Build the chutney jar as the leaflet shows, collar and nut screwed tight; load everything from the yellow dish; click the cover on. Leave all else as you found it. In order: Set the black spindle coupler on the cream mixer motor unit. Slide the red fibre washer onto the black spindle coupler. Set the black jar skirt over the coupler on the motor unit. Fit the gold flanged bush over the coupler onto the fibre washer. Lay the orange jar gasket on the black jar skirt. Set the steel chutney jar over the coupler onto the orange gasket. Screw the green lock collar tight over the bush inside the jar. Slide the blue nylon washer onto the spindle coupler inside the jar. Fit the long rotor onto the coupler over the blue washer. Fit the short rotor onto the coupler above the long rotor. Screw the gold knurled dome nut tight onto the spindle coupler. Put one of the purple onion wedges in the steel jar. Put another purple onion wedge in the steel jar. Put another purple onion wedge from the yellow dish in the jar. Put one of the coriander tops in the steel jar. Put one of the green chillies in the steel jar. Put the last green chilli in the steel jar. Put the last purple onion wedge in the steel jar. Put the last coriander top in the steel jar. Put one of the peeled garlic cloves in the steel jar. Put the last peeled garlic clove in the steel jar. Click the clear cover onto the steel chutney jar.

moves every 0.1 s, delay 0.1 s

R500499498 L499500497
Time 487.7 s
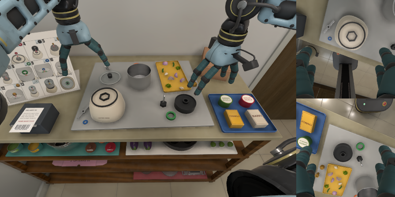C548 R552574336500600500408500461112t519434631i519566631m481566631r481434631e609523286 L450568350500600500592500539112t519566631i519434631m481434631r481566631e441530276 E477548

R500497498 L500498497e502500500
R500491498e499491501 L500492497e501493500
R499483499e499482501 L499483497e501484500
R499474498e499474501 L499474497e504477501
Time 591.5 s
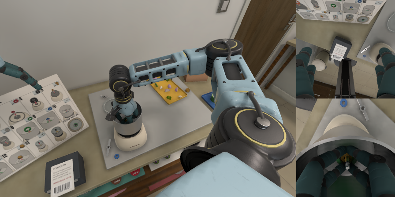C546 R480623337499600503413498549000t518495632i519508632m481508632r481494632e555554341 L406568319500600500569500573112t519566631i519434631m481434631r481566631e428531247 E454546

R500499499t500504498i500493497m500496498r500505498
Rt500506497i500490495m500493496r500508496
Rt500507496i500487494m500491495r500511495
Rt500509496i500485493m500488495r500512494
R500499498t500509495m500488494r500513493
R500499499t500508496m500489495r500512494
R501499502498500500500t500501498i500494496m500496497r500503497
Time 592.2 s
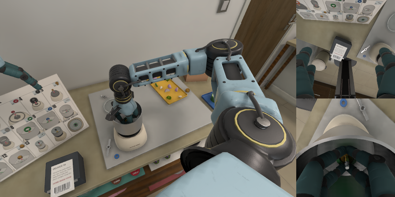C546 R480623337499600503413498549000t518496631i519507631m481507631r481496631e555554341 L406568319500600500569500573112t519566631i519434631m481434631r481566631e428531247 E454546

R501500504497500499500t500490500i500506499m500507500r500491500
R501502503t500485500i500513500m500513500r500485500
R501504501m500512501r500487501
hold
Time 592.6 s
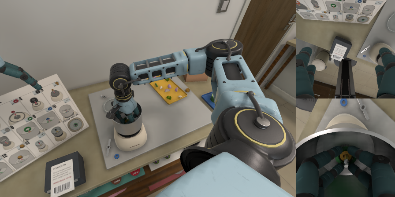C546 R480623338500600500413500549015t518483631i519514630m481516631r481484631e555554341 L406568319500600500569500573112t519566631i519434631m481434631r481566631e428531247 E454546

Rt500498500m500503500
Ri500506501m500501500
Rt500504500i500499501m500496500r500505500
Rt500505500i500498501
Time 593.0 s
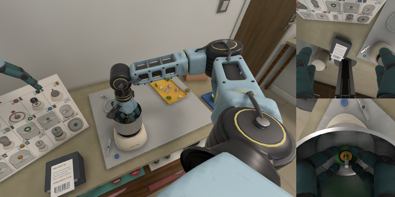C546 R480623339500600500413500549017t518481631i519515630m481519631r481482631e555554342 L406568319500600500569500573112t519566631i519434631m481434631r481566631e428531248 E454546

Rt500505500m500495500r500505500
Rt500504500i500498501m500495500r500504500
Rt500502499i500498500m500496499r500505498
Rt500506497i500493497m500491496r500509496
Rt500508496i500489495m500487494r500514494
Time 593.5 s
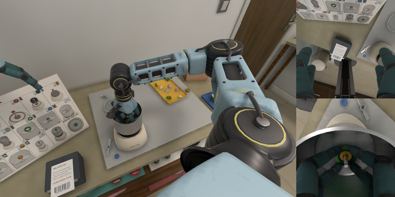C546 R480623339499600500413500549012t518485631i519513630m481516631r481485631e555554342 L406568319500600500569500573112t519566631i519434631m481434631r481566631e428531248 E454546

Ri500490496
Rr500512495
Ri500498500
hold
hold
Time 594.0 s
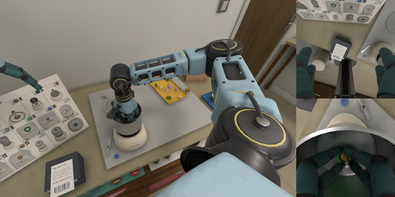C546 R480624339500600500413500549001t519486630i519504627m481517631r481487631e555554342 L406568319500600500569500573112t519566631i519434631m481434631r481566631e428531248 E454546

R499501499500510500500t500508497i500498499m500483494r500514494
R499502499500521500500t500510496i500495497m500480492r500517492
R499502499500539500500t500511496i500495497m500480491r500518492
R499502499500553500500
